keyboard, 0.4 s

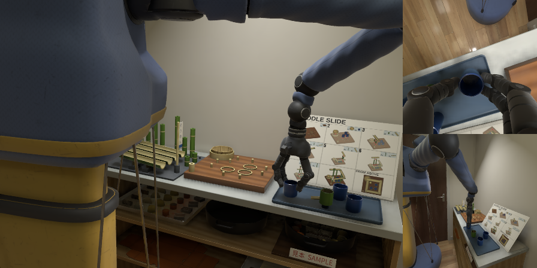R 339 470 1182, 0 100 0, -67 0 74, 41, tips 0 -31 176, 15 32 178, -15 32 178. Base. Camera 1341, 1 24 97, 100 -3 0

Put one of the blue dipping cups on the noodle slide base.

> a1 r6 w3 x15
